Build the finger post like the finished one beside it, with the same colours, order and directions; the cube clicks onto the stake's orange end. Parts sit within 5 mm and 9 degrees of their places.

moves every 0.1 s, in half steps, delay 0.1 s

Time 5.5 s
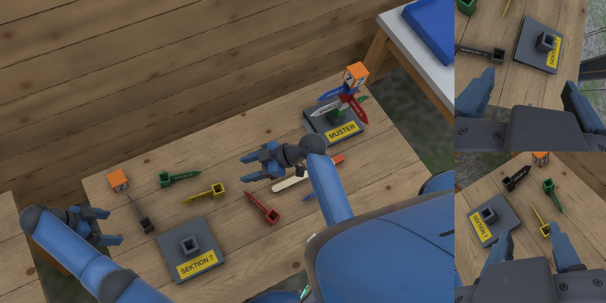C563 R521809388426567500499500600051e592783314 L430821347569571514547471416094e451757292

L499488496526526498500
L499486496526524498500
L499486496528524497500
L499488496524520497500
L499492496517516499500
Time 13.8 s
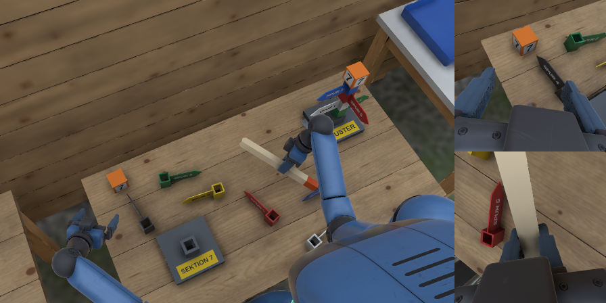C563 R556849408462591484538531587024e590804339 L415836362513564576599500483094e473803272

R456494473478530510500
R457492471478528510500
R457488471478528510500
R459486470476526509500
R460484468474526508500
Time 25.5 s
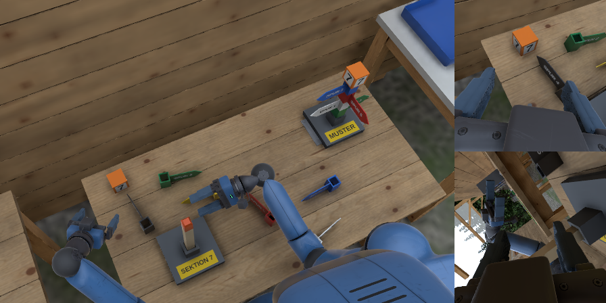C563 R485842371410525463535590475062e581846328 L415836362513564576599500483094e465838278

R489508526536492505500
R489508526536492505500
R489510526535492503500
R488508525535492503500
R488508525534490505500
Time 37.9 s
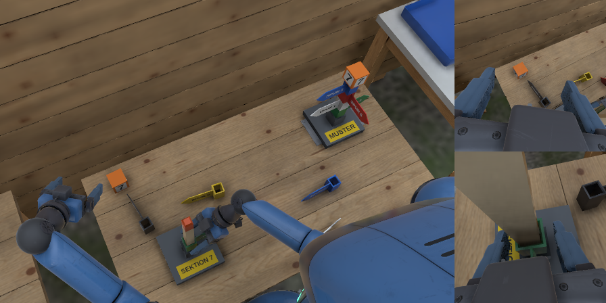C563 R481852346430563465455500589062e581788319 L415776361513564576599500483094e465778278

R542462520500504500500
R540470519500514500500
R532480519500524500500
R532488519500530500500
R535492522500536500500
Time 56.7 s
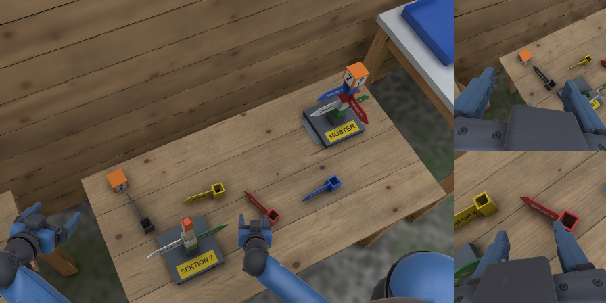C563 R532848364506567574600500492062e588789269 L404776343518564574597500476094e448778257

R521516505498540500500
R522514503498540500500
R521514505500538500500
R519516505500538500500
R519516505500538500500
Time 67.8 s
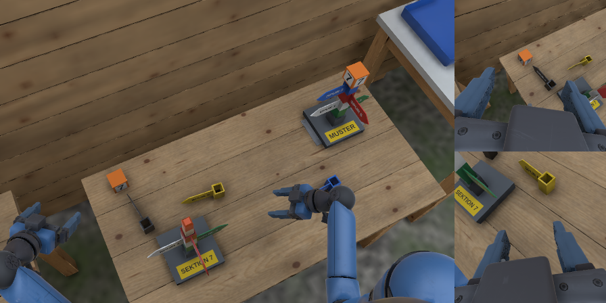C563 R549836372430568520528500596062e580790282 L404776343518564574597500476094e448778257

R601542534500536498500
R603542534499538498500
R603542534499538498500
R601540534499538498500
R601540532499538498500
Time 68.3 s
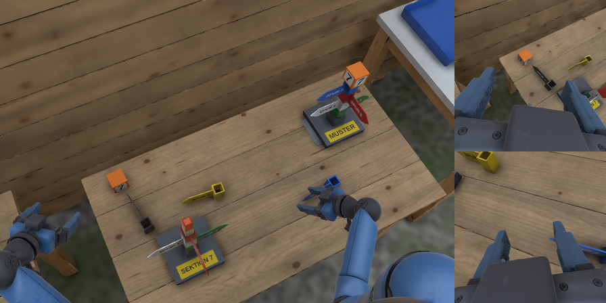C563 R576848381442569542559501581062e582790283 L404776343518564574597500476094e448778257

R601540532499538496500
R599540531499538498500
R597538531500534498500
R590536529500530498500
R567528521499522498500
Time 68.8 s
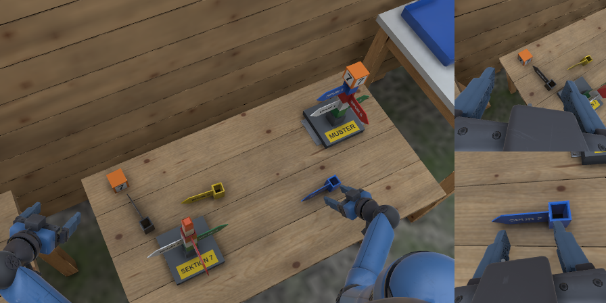C563 R603858390459570559583500556062e587789290 L404776343518564574597500476094e448778257

R544518513499512498500
R523508506500506498500
hold
hold
hold
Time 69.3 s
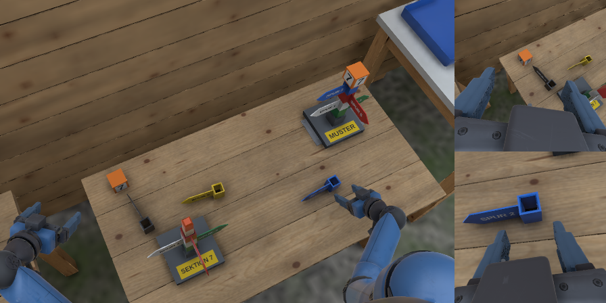C563 R611862392465570562587500549062e592787295 L404776343518564574597500476094e448778257

hold
hold
R495510511
R491524520
R486536532500498500500
R484542537498498500460
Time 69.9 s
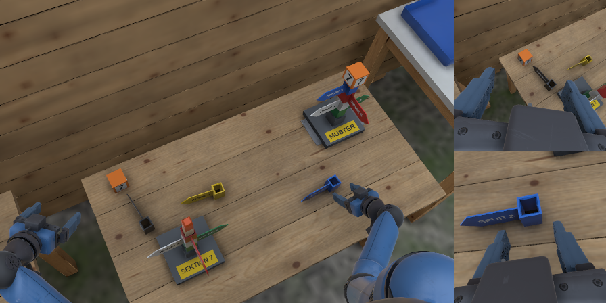C563 R610864394465570562587500549062e593786298 L404776343518564574597500476094e448778257

R483536533498500500460
R488528524500500500460
R493514511
hold
R500498498500500500460
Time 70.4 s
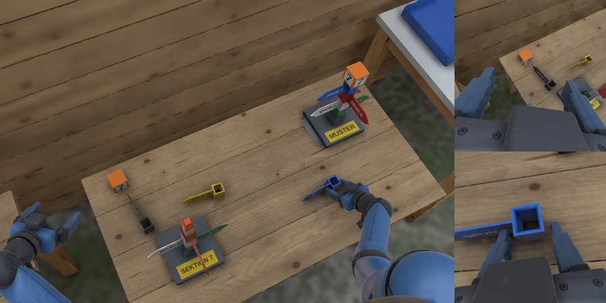C563 R607873402465571561587500550048e598781311 L404776344518564574597500476094e448778257

R500500500500500500464
hold
hold
hold
hold
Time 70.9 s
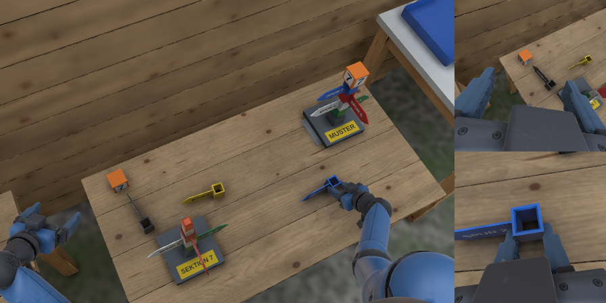C563 R606873402465571561587500550035e598781311 L404776343518564574597500476094e448778257

R500484498
R498464500
R490438498
R477420492
R457416483500502502500
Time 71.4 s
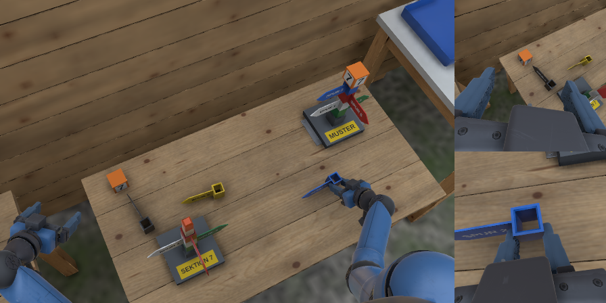C563 R606866402465571561587500550035e594785304 L404776343518564574597500476094e448778257

R438418476
R424426473
R419432471
R417436469500502502500
R417436469
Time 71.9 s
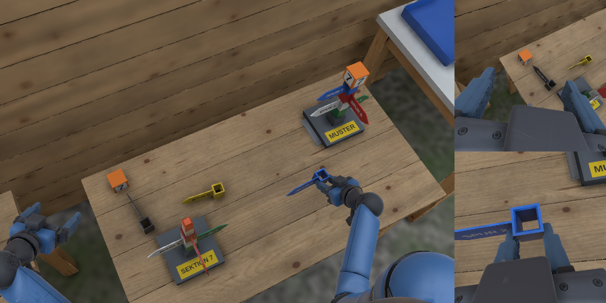C563 R587843394466571561587500549035e583790285 L404776343518564574597500476094e448778257

R417436469
R419436469
R419438467500500502500
R420438466
R419440463500502502500
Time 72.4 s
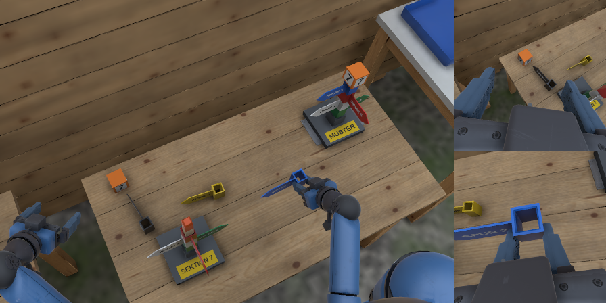C563 R565825385466572561588501547035e579790271 L404776343518564574597500476094e448778257

R419440461
R419440459
R420442457500500502500
R420444457
R420446455500500502500
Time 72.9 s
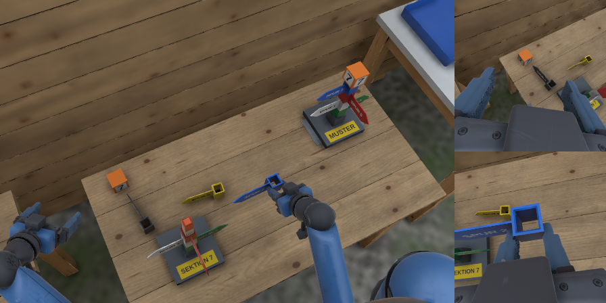C563 R545811375467572562589501546035e583789264 L404776343518564574597500476094e448778257

R419446455
R419446455500502502500
R417448454
R415452454
R413460453500500502500
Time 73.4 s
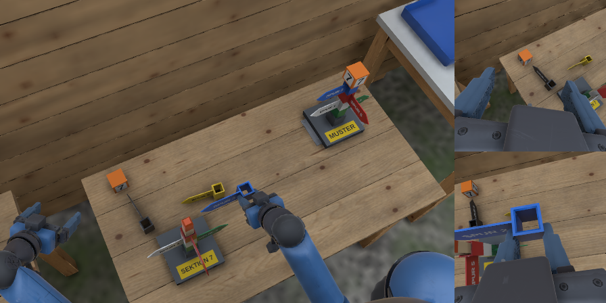C563 R521795361467571562590502544035e586789269 L404776343518564574597500476094e448778257

R408466454
R406478456500500500500
R406490456500500498500
R409504459502498499500
R417514463502498499500
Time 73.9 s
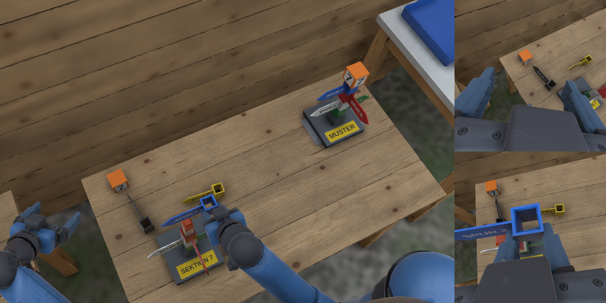C563 R495789348468571563590501544035e575790279 L404776343518564574597500476094e448778257

R439516472500498498500
R463514483
R484508492
hold
hold
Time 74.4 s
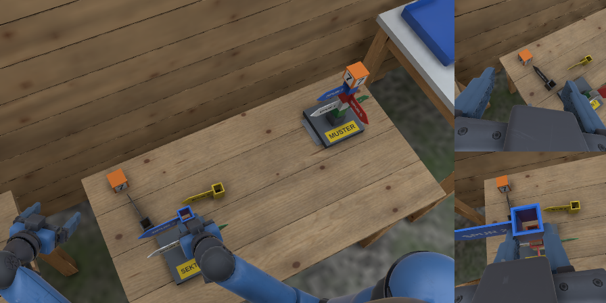C563 R483792343468571563589500545035e567789281 L404776343518564574597500476094e448778257

hold
R500512500
R500524502
R501530502
R502534500
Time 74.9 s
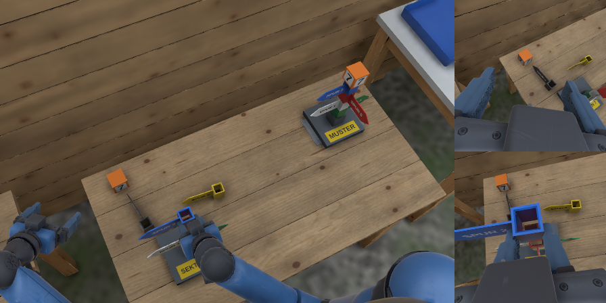C563 R483795343468571563589500545035e569789281 L404776343518564574597500476094e448778257

R500550498
R500566498
R500570498
R500562498
R500544498
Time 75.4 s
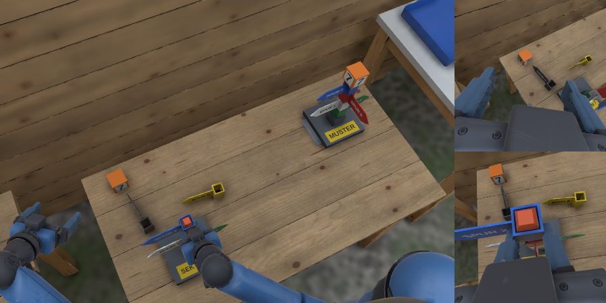C563 R483811343468571563589500545035e574790279 L404776343518564574597500476094e448778257

R500526500500500500527
R500512500
hold
hold
hold
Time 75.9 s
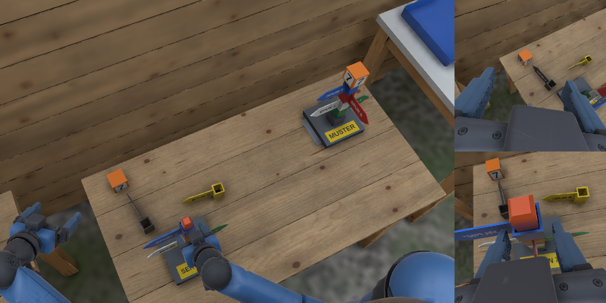C563 R483817343468571563589500545062e575790278 L404776343518564574597500476094e448778257

hold
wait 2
R504488491 L504500516
R512476478 L509502537
R517462465 L515504564500502500500
R522452462500496500500 L519504587
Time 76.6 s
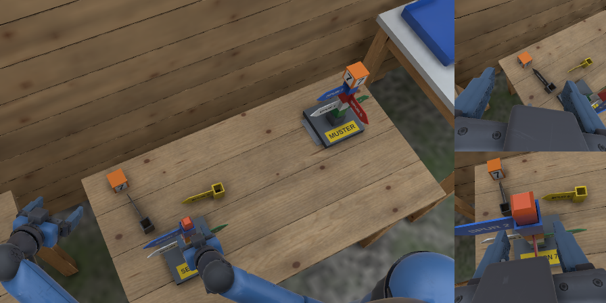C563 R485813340468571563589500545062e577790278 L405777349518564574597500476094e448778259

R525446484500488500500 L522506600502502500500
R528446511500482500500 L523506607
R531444543501476502500 L524506609502502500500
R531442567501472502500 L524506609
R532440578501472502500 L521506604
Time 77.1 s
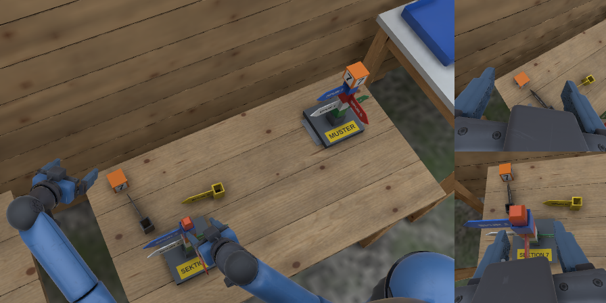C563 R492798342458570557581501558062e582790276 L411779377520563575597500474094e446770273

R530438578503470503500 L519506596502502500500
R531438576504470501500 L515504572
R530438578504472501500 L509502546
R528440577503474503500 L505500522
R528442577503472503500
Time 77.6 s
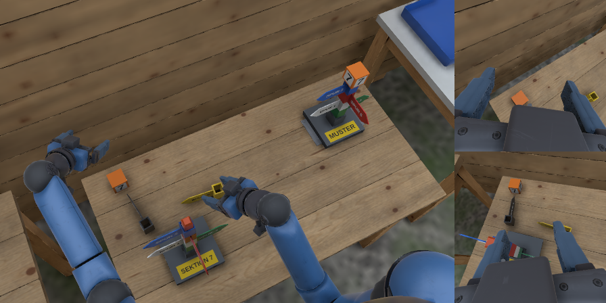C563 R501781364442568545562501578062e574790284 L415780397521563575596500473094e445759287

R530442578503472503500
R530442578501472502500
R530442578502472500500
R531442576501472502500
R530444571501474502500
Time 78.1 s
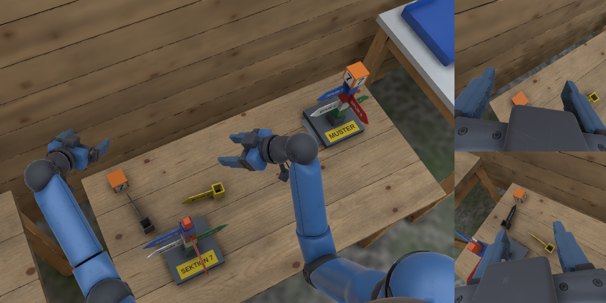C563 R508766385430566529539500592062e568783310 L415780397521563575596500473094e445758287

R527448565501478502500
R519462548501484502500
R513474532502490500500
R507488514
R501496502
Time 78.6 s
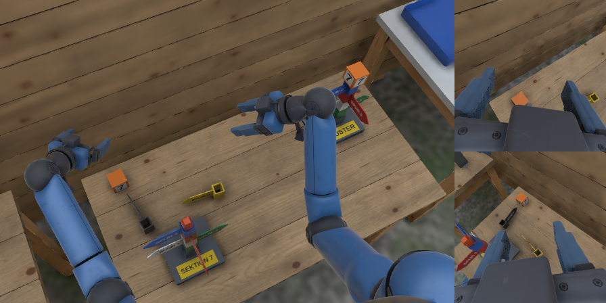C563 R514755399425564518523500597062e569772331 L415780397521563575596500473094e445758287

R498498500
hold
hold
hold
R500502500 L500500500
R500506498e500508500 L500506500e500506500
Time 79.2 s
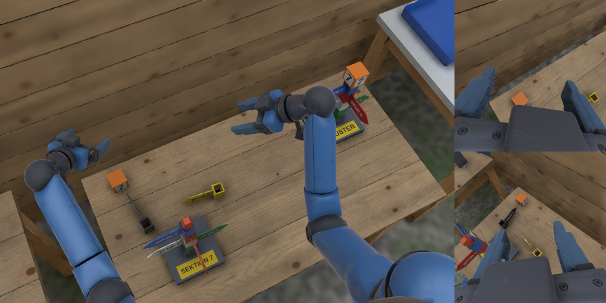C563 R514755399426564518523500597062e569771331 L415780397521563575596500473094e445758287

R500514498e500516500 L500514500e500516500
R500522500e500524500 L500522498e500524500
R500528500e500530502 L500528500e500530500
R500536500e500536502 L500536500e500536500
R500542500e500542498 L500542500e500540500
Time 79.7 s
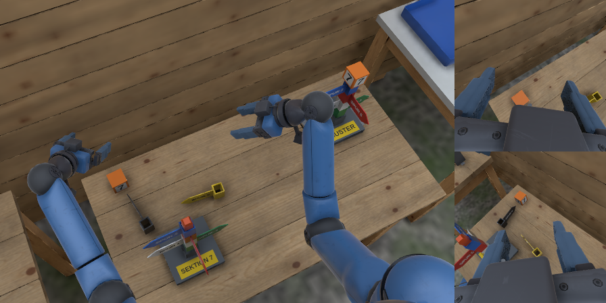C563 R514761399426564518523500597062e569776331 L415786397521563575596500473094e445763287

R500548500e501544496 L500548500e500542500
R500550498e501544496 L500550500e500542500
R500546498e501542496 L500546498e500542500
R502538500e500538500 L500536498e500540500
R502536500e500538502 L500534500e500538500
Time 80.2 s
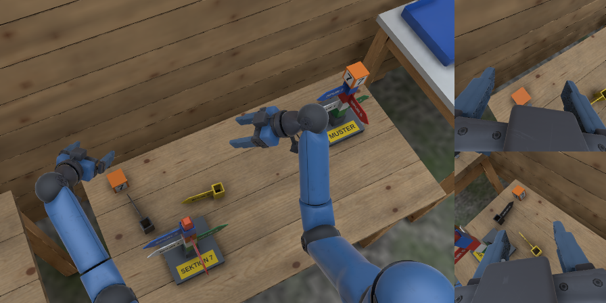C563 R514773399426564518523500597062e569788330 L415798397521563575596500473094e446774287

R500538498e500540500 L500538500e500540502
R500542498e500542500 L500542500e500542500
R500542500e500542500 L500542500e500542500
R500540500e500540502 L500538498e500540500
R500536500e500538502 L500536498e500540500
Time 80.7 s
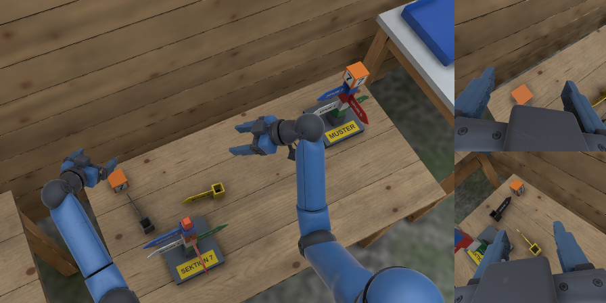C563 R514785399426564518523500597062e569799330 L415810397521563575596500473094e445786287

R500538498e500540500 L500540500e500540500
R500540498e500540500 L500540500e500540500
R500540500e500540500 L500538500e500540500
R500538500e500540502 L500538500e500540500
R500540500e500542500 L500540500e500542500
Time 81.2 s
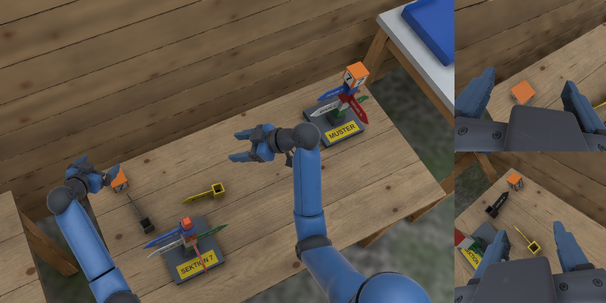C563 R514796399426564518523500597062e569810330 L415821397521563575596500473094e445797287

R500540500e500540502 L500540498e500542500
R500540500e500540500 L500540498e500540500
R500538498e500540500 L500540500e500540500
R500542498e500542500 L500540500e500540500
R500540500e500540500 L500538500e500540500
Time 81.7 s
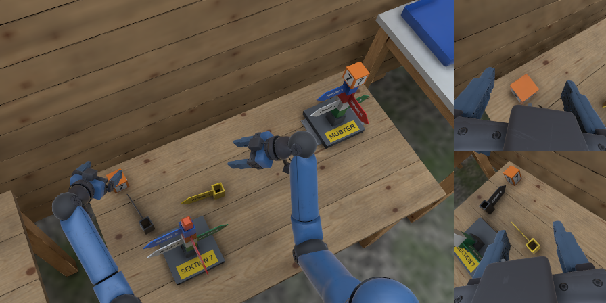C563 R514807399426564518523500597062e569822330 L415832397521563575596500473094e445808287

R500538500e500538500 L500538500e500540500
R500538500e500540500 L500540500e500540500
R500540498e500540500 L502540499e500540500
R500538498e500538500 L502538499e500540500
R500538500e500538500 L500538500e500538500
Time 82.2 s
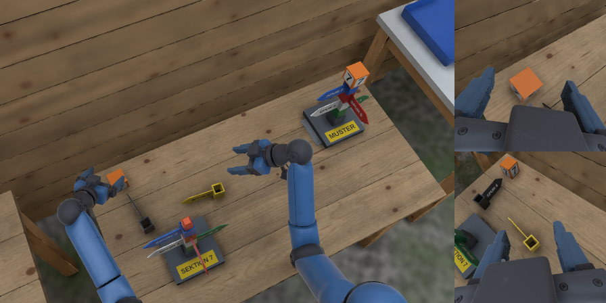C563 R514819399426564518523500597062e569833330 L415843397521563575596500473094e446819287

R500536500e500538502 L500536500e500538502
R500538500e500540502 L500536500e500540500
R500540500e500540500 L500540500e500542500
R500540500e500540500 L500540500e500540500
R500536498e500538502 L500536498e500538500
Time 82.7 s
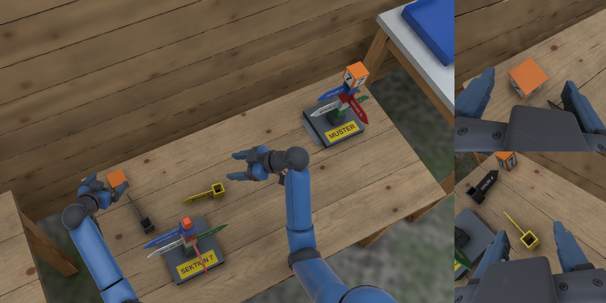C563 R514829399426564518523500597062e569844330 L415854397521563575596500473094e446830287

R500530498e499536504 L500530498e500538502
R502522500e500530508 L500522500e500532502
R502514500e500520506 L500514500e500520502
R500506500
hold
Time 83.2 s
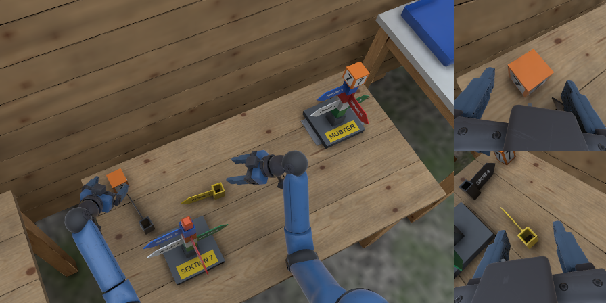C563 R514836399426564518523500597062e569852331 L415861397521563575596500473094e445839287

hold
hold
L500502500
hold
L501506504
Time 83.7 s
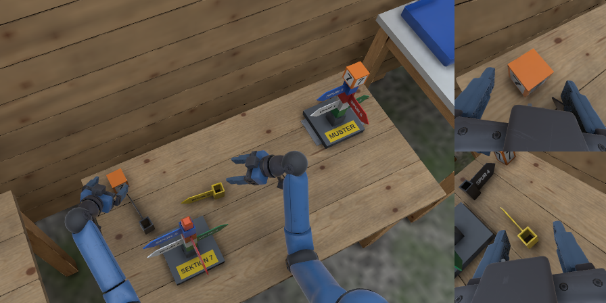C563 R514836399426564518523500597062e569852331 L415861397521563575596500473094e445839287

L505514512
L509522523500502500500
L512530534498504500500
L513534540
L511536540500500500460
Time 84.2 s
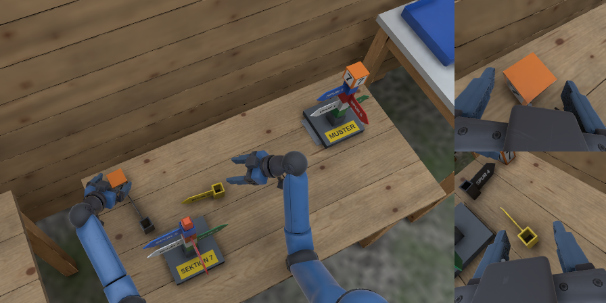C563 R514836399426564518523500597062e569852331 L417867403523563574596499471094e445835290

L508528533502500500460
L508520525500500500460
L505512514
L501504504500500500460
L500504498500500500490
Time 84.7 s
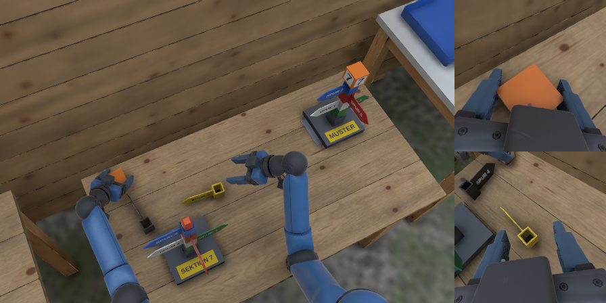C563 R514836399426564518523500597062e569852331 L419872410523563574596499471075e445826297

L500504498500500500490
L500504498500500500490
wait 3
R500498500 L500502498
R500492500e500494500 L500496498e500496498
R500482500e500484500 L500486500e500486500
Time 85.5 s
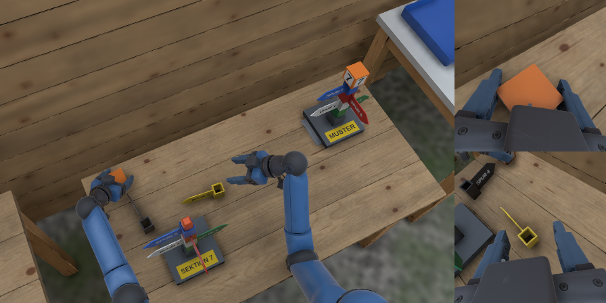C563 R514836399426564518523500597062e569852331 L419872410523563574596500471075e445827297

R500472500e500472500 L500472500e500472500
R500462498e500464500 L500460498e500464500
R500454498e500458502 L500452498e500462498
R500450498e499456504 L499448498e500462498
R500452500e499456504 L500450500e500460498
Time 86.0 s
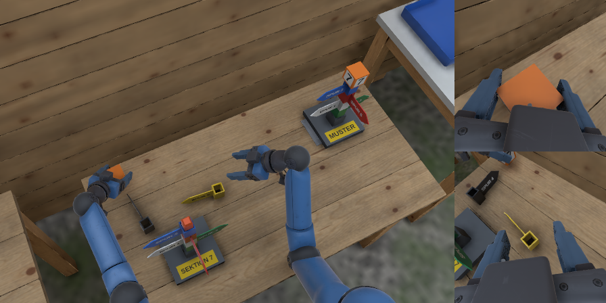C563 R514826399426564518524500597062e569844332 L419863410523563574596500471075e445819297

R500458500e500458502 L500458500e500460500
R500464498e500462498 L500464500e500460500
R500462498e500462498 L500460500e500462500
R500462500e500462500 L500460498e500462500
R500460500e500460500 L500458498e500462500
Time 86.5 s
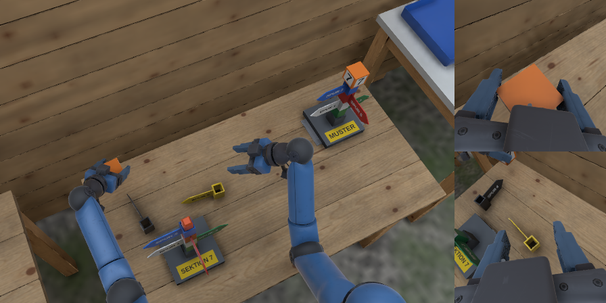C563 R514814399426564518523500597062e569833332 L419851410523563574596500471075e445808297

R500460500e500460500 L500460500e500460500
R500462498e500462498 L500462500e500460500
R500460498e500460500 L500460500e500462500
R500462500e500462500 L500462498e500462500
R500460500e500460500 L500460498e500462500
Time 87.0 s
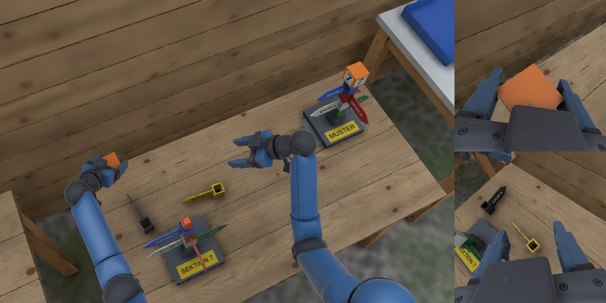C563 R514804399426564518523500597062e569822332 L419840410523563574596500471075e445798297

R500460498e500460500 L500460500e500460500
R500460498e500460500 L500458500e500460500
R500462500e500460500 L500460498e500460500
R500458500e500458500 L500458498e500460500
R500458498e500458500 L500458500e500458500
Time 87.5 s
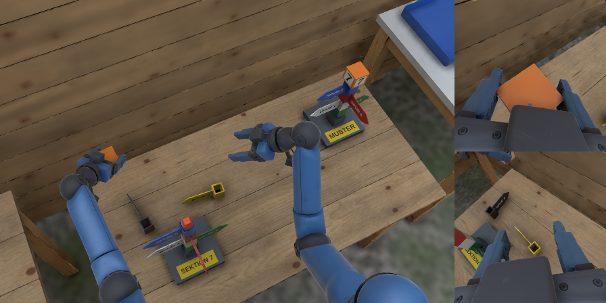C563 R514793399426564518523500597062e569811332 L419829410523563574596500471075e445787297

R502458499e500460500 L500460500e500458500
R502462500e500460498 L500462500e500460500
R500468500e501464496 L500468500e500460500
R500478500e501472494 L500476500e500466500
Re501486496 Le500482500
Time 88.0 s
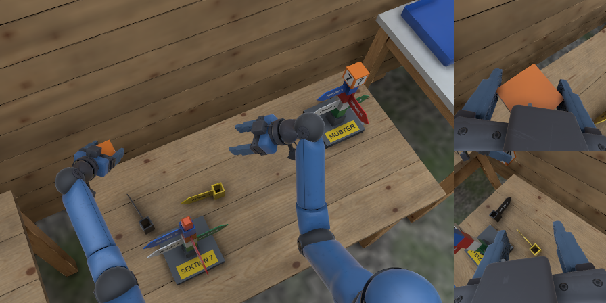C563 R514783399426564518523500597062e569800332 L419820410523563574596500471075e445775297

hold
R500498500 L500498500
hold
hold
L511492490
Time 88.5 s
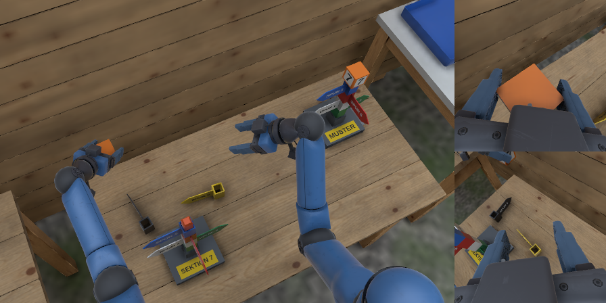C563 R514782400426564518523500597062e569799331 L419819410523563574596500471075e445773297

R500498498 L522484479
L540478465
L553468453
L564462444
L569458439500502500500
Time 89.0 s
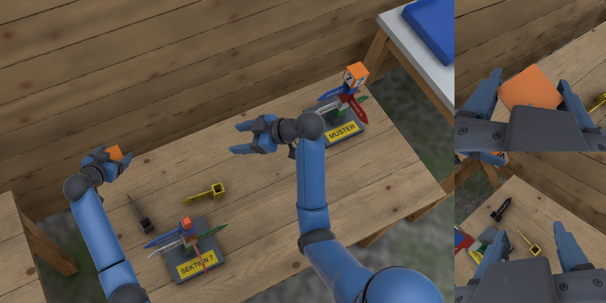C563 R514782399426564518523500597062e569799331 L429813402522563574596500471075e451787289

L571458437
L571458437
L571460437
L571460437
L572458436
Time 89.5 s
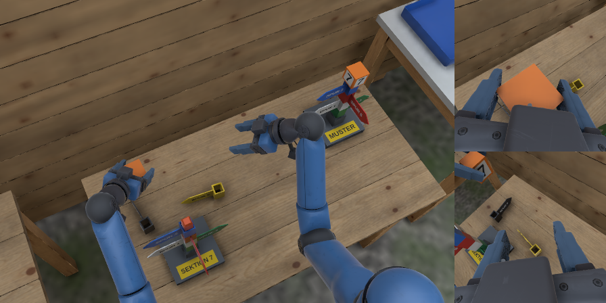C563 R514782399426564518523500597062e569799331 L448802384522563574596500471075e462801277

L574458436500502498500
L573460438
L571460437498504500500
L572464436
L572470436
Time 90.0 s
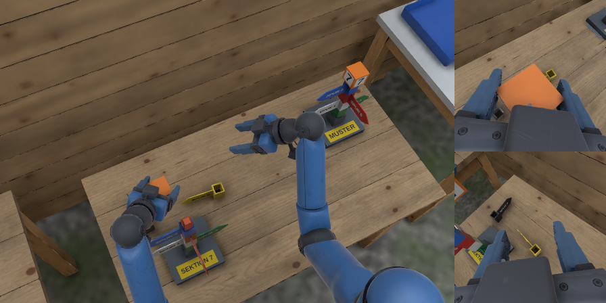C563 R514782399426564518523500597062e569799331 L467791367524563574595500470075e470808268

L569484437
L563500439500502500500
L547510454
L528516472500502500500
L512512486
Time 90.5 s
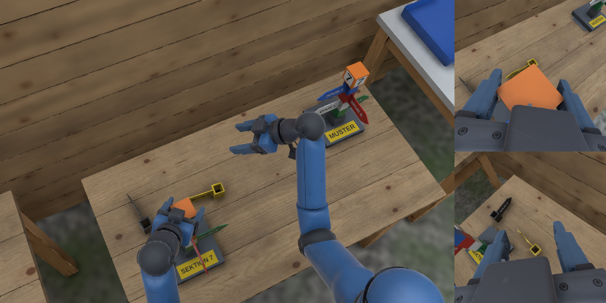C563 R514782399426564518523500597062e569799331 L483790352524563574595500469075e478813258

L503504497
hold
hold
L500508500
L499520498
